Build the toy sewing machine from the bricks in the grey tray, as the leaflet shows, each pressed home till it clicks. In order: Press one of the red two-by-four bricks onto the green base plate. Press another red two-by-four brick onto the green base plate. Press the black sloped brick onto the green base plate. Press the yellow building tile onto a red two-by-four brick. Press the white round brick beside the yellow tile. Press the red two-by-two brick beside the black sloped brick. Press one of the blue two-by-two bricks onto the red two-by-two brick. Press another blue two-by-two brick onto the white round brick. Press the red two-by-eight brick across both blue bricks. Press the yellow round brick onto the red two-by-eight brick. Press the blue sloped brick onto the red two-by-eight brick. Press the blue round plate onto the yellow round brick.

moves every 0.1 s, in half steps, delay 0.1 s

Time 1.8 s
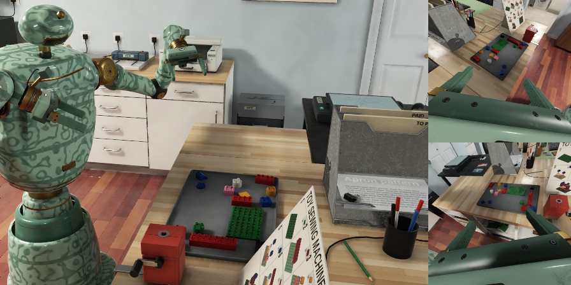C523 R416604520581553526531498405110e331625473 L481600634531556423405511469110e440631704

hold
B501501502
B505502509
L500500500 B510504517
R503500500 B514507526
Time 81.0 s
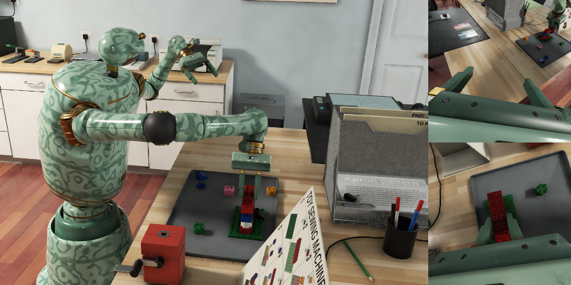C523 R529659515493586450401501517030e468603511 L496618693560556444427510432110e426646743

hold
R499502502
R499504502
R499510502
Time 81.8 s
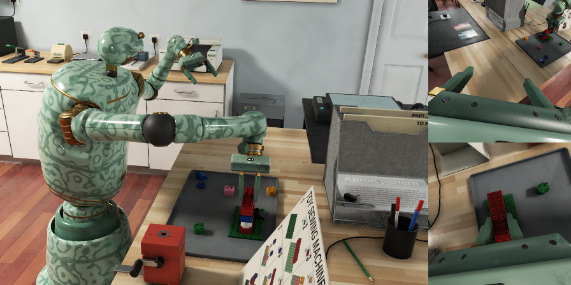C523 R529660515493586450401502517030e469604511 L495618694561556443427511432110e425646743

hold
hold
hold
R498516499503502503500
R498502499500502503500
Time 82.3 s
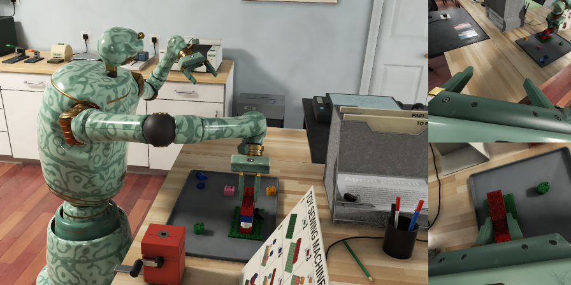C523 R529661515493586450401502517030e469605511 L495618694561556443427511432110e425646743

R498498499
R497496500500500500500
hold
hold
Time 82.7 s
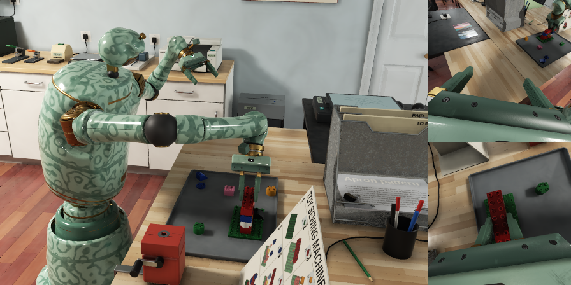C523 R529660515492586450401501517030e469604511 L496618693560556444427510432110e426646743

R500500500
R500504500
R500510500
R497516500
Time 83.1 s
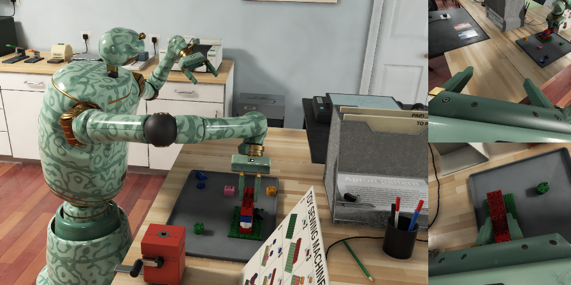C523 R529661515493586450401501517030e469604511 L496618693560556444427510432110e426646743

R497524500503500500500
R498530499
R498528499
hold
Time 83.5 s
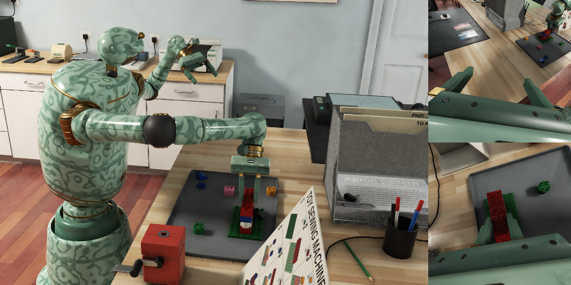C523 R529662515494586450401502517030e469605511 L495618694561556443427511432110e425646743

hold
R498512499502500501500
R498500499500500500500
R498494499
R498490499
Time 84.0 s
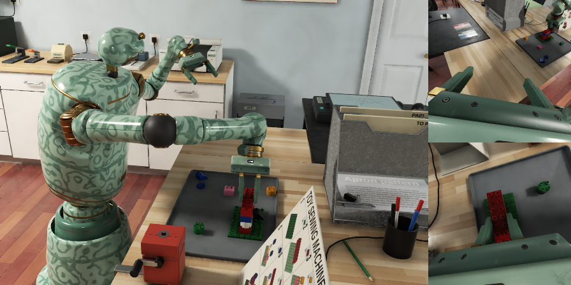C523 R529662515493586450401502517030e469605511 L496618693560556444427510432110e426646743

R499488502
R499490502
hold
hold
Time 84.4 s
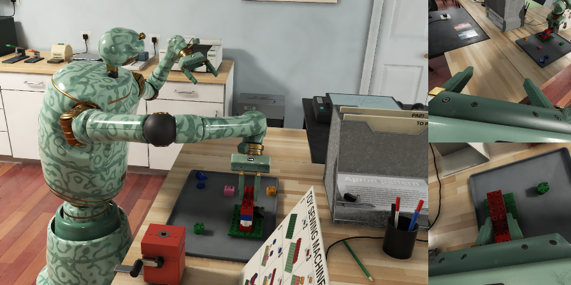C523 R529660515493586450401502517030e468603511 L496618693560556444427511432110e426646743

hold
R497496500
R497492500499500502500
R497492500
R497492500
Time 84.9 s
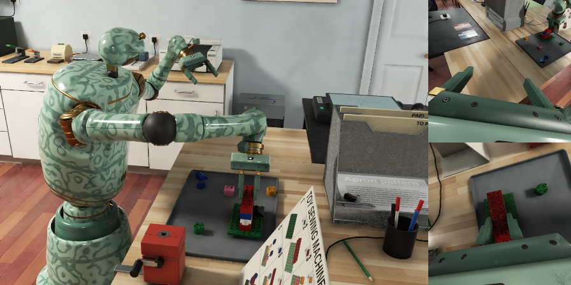C523 R529659515493586449401502517030e468603511 L496618693560556444427510432110e426646743

R498496499
hold
R500502500
R499504502
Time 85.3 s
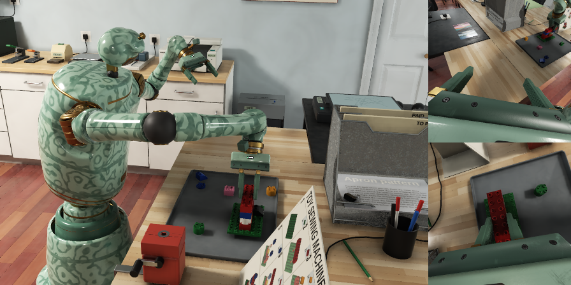C523 R529659515493586449401502517030e468602511 L496618693560556444427510432110e426646743

R499510502
R500514500
R500518500503500500500
R499518502
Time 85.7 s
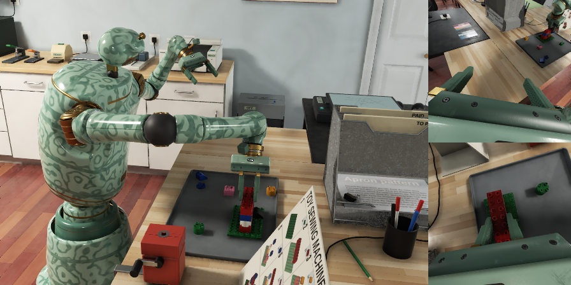C523 R529661515493586449401502517030e468604511 L496618693560556444427510432110e426646743

R497512500
hold
hold
R498502499
R497492500499500502500
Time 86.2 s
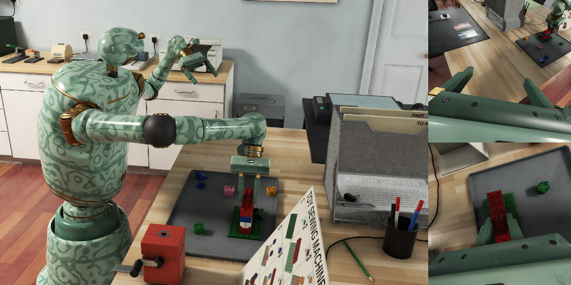C523 R529662515493586450401502517030e468605511 L496618693560556444427510432110e425646743

R496490499
R494490501
hold
hold
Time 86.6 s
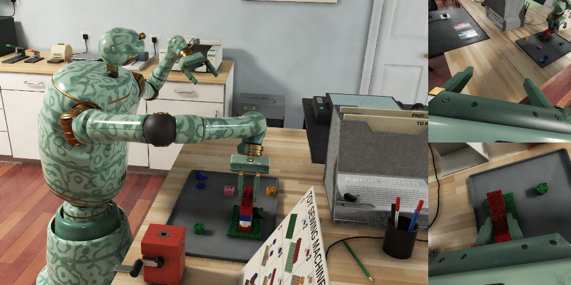C523 R528660515493586449401501517030e468604511 L496618693560556444427510432110e426646743

R498500499
R498502499
R500510500
R499516502
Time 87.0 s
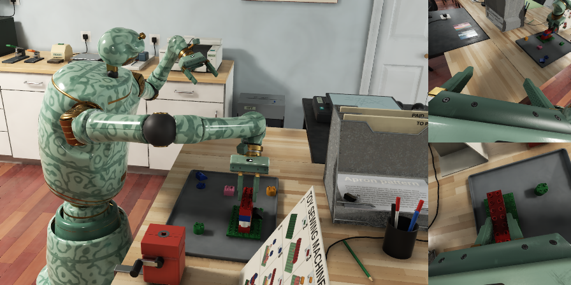C523 R528661515493586449401501517030e468604511 L496618693560556444427510432110e426646743

R499518502503500500500
R499524502
R499526502
hold
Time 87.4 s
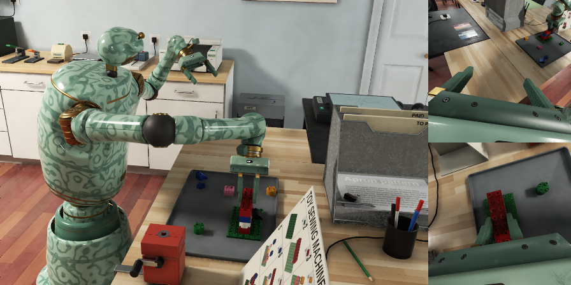C523 R528662515493586449401502517030e468605511 L495618693560556443427511432110e425646743

hold
R498512499503500500500
R498500499500500500500
R498494499
R497490500
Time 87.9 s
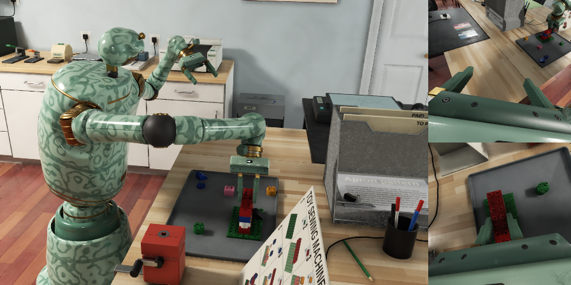C523 R528662515493586449401502517030e468604511 L496618693560556444427510432110e425646743

R497488500
R499490502
R500494500
hold
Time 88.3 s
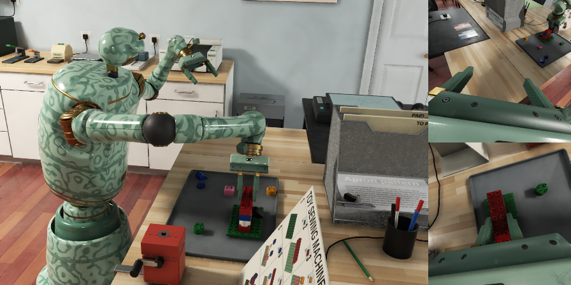C523 R528660515493586449401502517030e468603511 L496618693560556444427511432110e426646743

hold
R497494500
R497492500499500502500
R497492500
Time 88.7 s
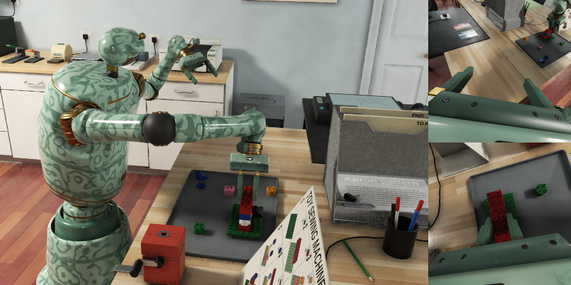C523 R528659515493586449401501517030e468603511 L496618693560556444427510432110e426646743

R497492500
R497496500
hold
R500502500
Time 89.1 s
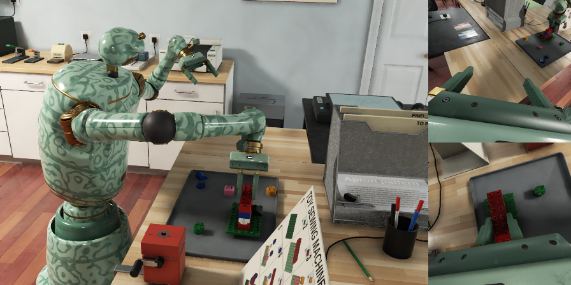C523 R528658515492586449401501517030e468602511 L496618693560556444427510432110e426646743

R500504500
R500510500
R499514502501500498500
R499518502503500500500
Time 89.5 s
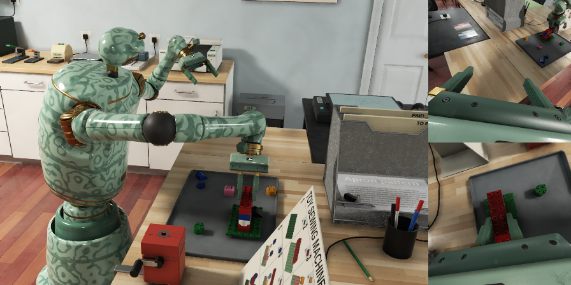C523 R528660515492586449401501517030e468603511 L496618693560556444427510432110e426646743

R497518500503500500500
R498512499
hold
hold
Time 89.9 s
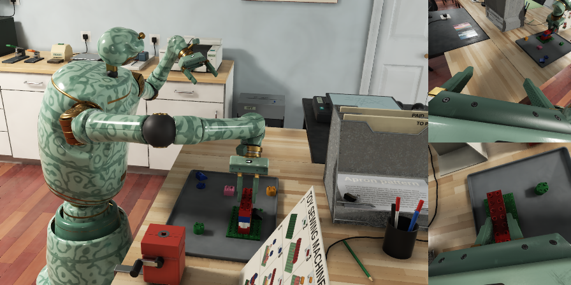C523 R528662515493586450401502517030e468604510 L495618693560556444427510432110e425646743

R498502499
R497492500499500502500
R496488499
R494488498
R496494499
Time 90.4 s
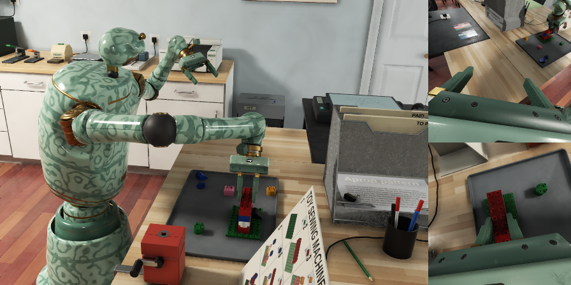C523 R528661515492586449401501517030e468603510 L496618693560556444427510432110e426646743

R498500499
hold
R499502502
R499508502
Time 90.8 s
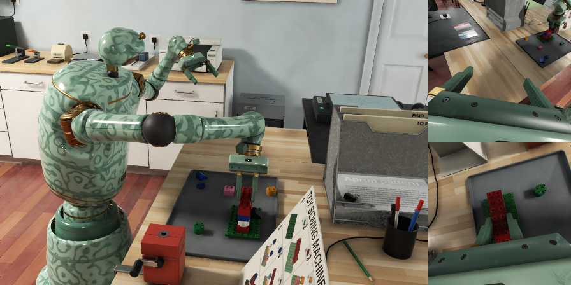C523 R527661515492586449401501517030e468603510 L496618693560556444427510432110e426646743

R499516502501500498500
R500520500
R498524499503500500500
R498526499
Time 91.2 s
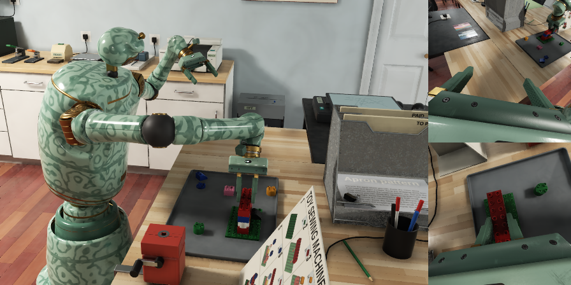C523 R527662515493586449401502517030e468604510 L495618693560556444427511432110e426646743

hold
hold
R498512499500500500500
R498500499
R498494499
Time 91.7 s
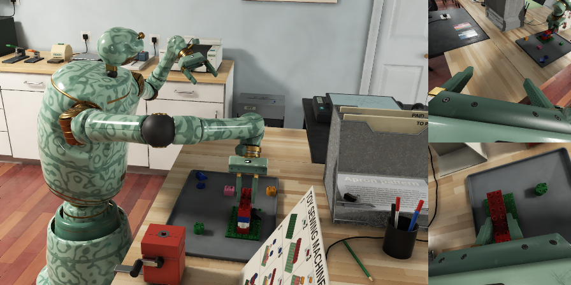C523 R527662515493586449401502517030e468604510 L495618693560556444427510432110e425646743

R498490499
R497486500
R497490500
hold
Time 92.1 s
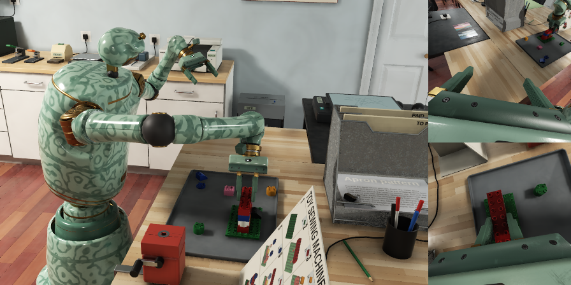C523 R527660515493586449401502517030e467603510 L496618693560556444427511432110e426646743

hold
hold
R499488502
R496482502
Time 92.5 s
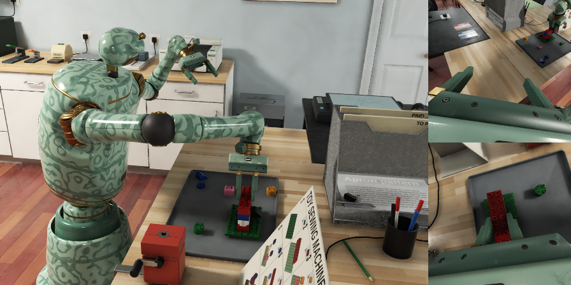C523 R527660515493586449401502517030e467603510 L496618693560556444427510432110e426646743

R484478510
R468482520
R448494532500502500500
R435510542499502502500e484486485
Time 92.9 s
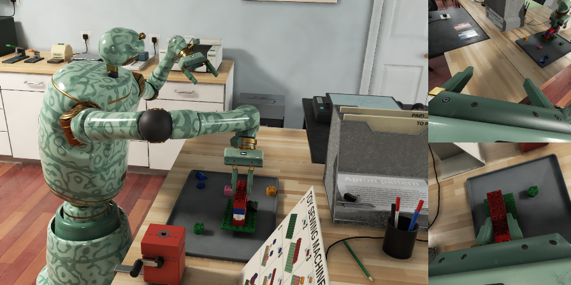C523 R522656518493586449401502517030e466600508 L496618693560556444427510432110e426646743

R429532546500504503500e489500486
R427548549e496520486
R426562546500504503500e500536487
R432564542e503544490
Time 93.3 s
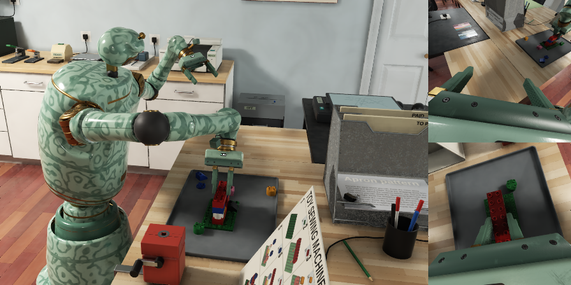C523 R508662527493586449402502518031e463600505 L496618693560556443427510432110e425646743

R443578531e505550491
R531480478501500498500
hold
hold
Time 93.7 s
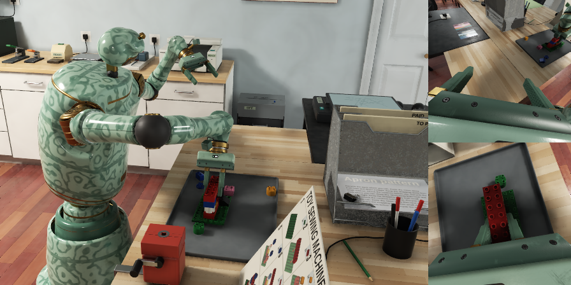C523 R507662529492586449402502519031e463600504 L496618693560556444427510432110e426646743

hold
hold
hold
R500490500
R503484500
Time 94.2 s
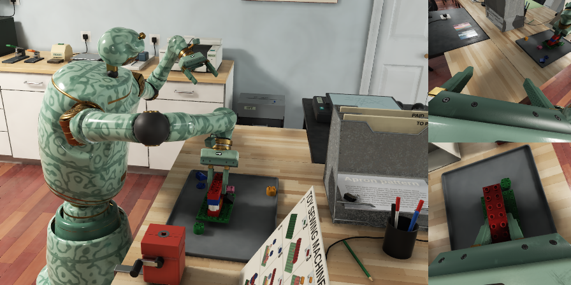C523 R506662529492585449402502519031e463600504 L496618693560556444427510432110e425646743

R511482493
R523484485
R539488478
R550496471
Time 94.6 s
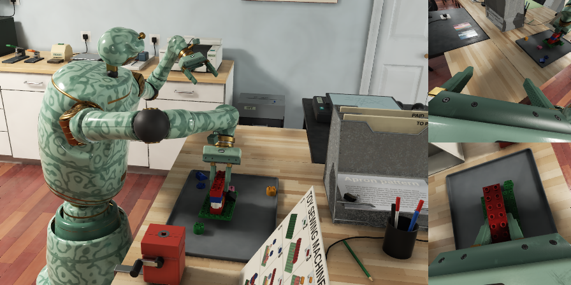C523 R509659527492585449402502519031e463599505 L496618693560556444427510432110e425646743

R555502467500498500500
R556504466
R553516466500498500500
R551530469
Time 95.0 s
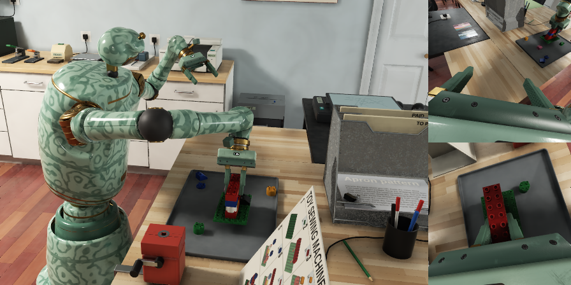C523 R520659521492586449402501519031e466600509 L496618693560556444427510432110e425646743

R539532478500500500500
R524526486
R511518493 L497498500
R503512497
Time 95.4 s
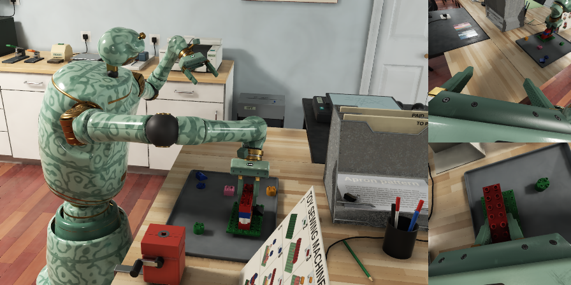C523 R529665516491586449402501519031e470605513 L496618693560556444427510432110e425646743

R500508500
R500506500
R499504502
hold
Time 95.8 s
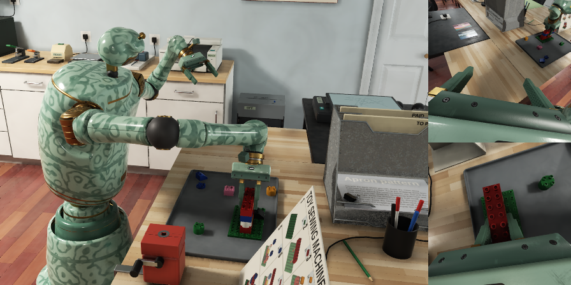C523 R529667516491586449402501518031e470607513 L496618693560556444427510432110e425646743

hold
R498502499
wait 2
R500500500
R499498502500500500500
hold
R500498500500500500511
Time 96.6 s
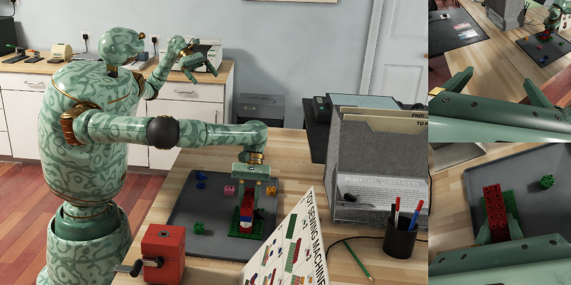C523 R529668516491585448402501518031e470607513 L496618693560556444427510432110e425646743

hold
hold
hold
R497496500500500500504
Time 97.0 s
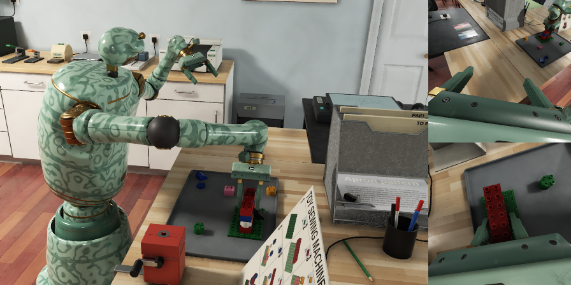C523 R529668516491585448402501518042e470607513 L496618693560556444427510432110e425646743

R497488500
R500474500
R502454501498498499500
R502436504498496499500
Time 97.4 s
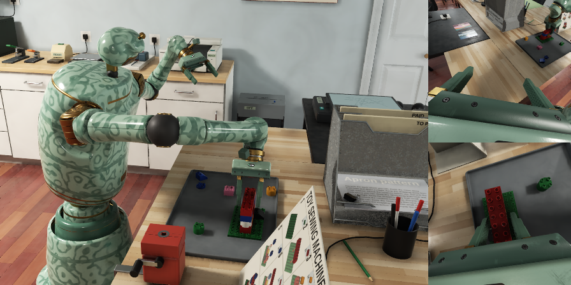C523 R529664516491585448402501518046e470605513 L496618693560556444427510432110e425646743

R506432515500488500500
R514440524502480501500
R521464535500472500500
R526480541500466500500
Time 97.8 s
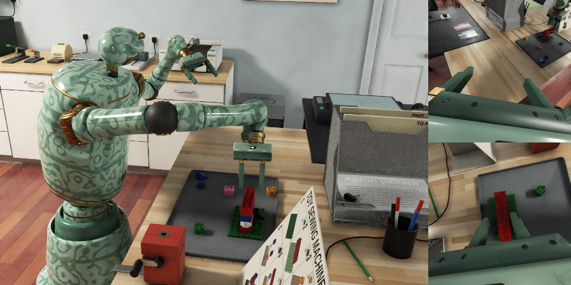C523 R532651520497585448400501507046e469597515 L496618693560556444427510432110e425646743

R526494544500464500500
R527500546500462500500
R526510544500462500500
R526518544500462500500
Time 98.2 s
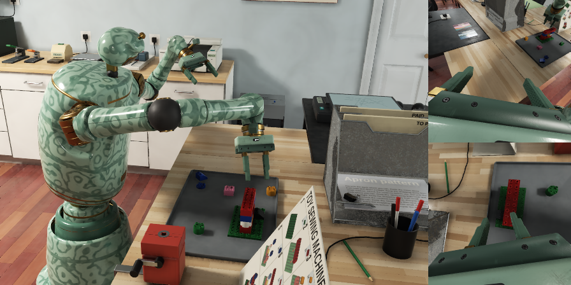C523 R537650529511585449402501481046e470596519 L496618693560556444427510432110e425646743

R525524546501464498500
R526530547501464498500
R525532546500464500500
R525532546500464500500
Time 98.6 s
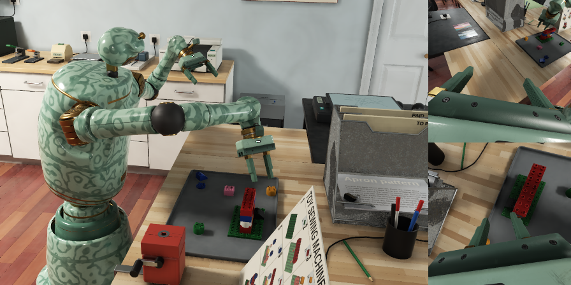C523 R543656539524585454411501455046e472600521 L496618693560556444427510432110e425646743

R526532547500464500500
R526532547500464500500
R525532546501464498500
R523532547503464500500
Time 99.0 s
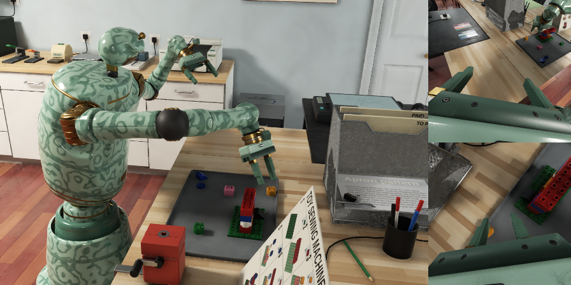C523 R548663549535585461425500433046e475605524 L496618693560556444427510432110e425646743

R523530545500464500500
R521528543500466500500
R515520533501476498500
R509512520501484498500
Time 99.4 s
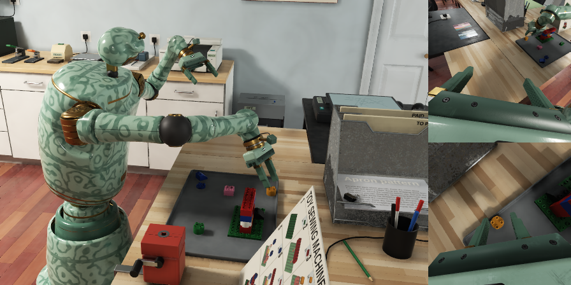C523 R553670559543586471444500417046e476610526 L496618693560556444427510432110e425646743

R504506508
hold
R500498500500500500500
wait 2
R498506499
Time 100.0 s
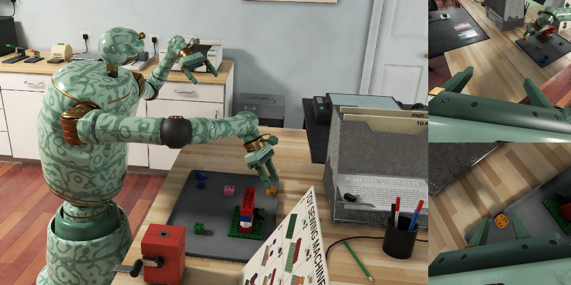C523 R554671560544586474449500414046e477612527 L496618693560556444427510432110e425646743

R497512497
R497518497
R500520497498500499500
R500518500
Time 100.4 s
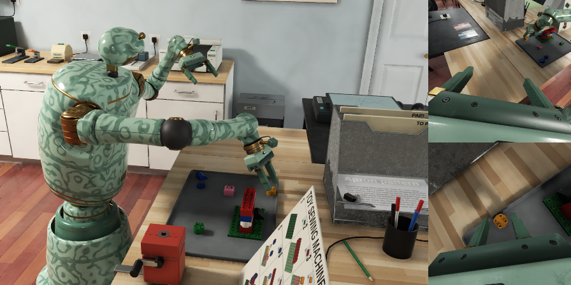C523 R554673560544586474448500414046e477613527 L496618693560556444427510432110e425646743

R500514500
R498508499
R498504499
hold
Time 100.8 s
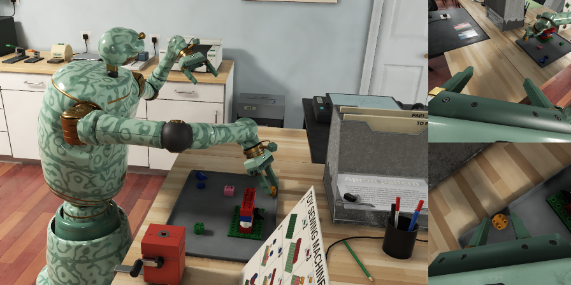C523 R554677560545585473449500414046e477615527 L496618693560556444427510432110e425646743

hold
R497500500500500500460
R497500500500500500460
R500498500500500500460
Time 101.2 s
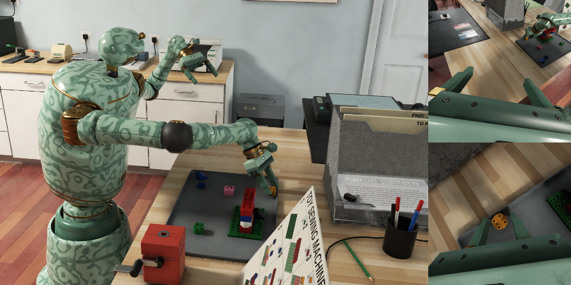C523 R554677560545585473449500414041e477615527 L496618693560556444427510432110e425646743

R500498500
hold
hold
hold
R494488492
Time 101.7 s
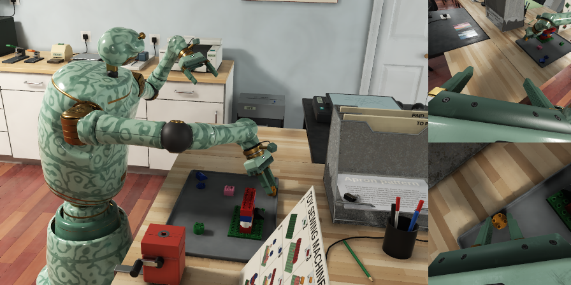C523 R554677560545585473449500414030e477615527 L496618693560556444427510432110e425646743

R487474481500502500500
R476452463500506500500
R468434451500508500500
R463422441500508500500
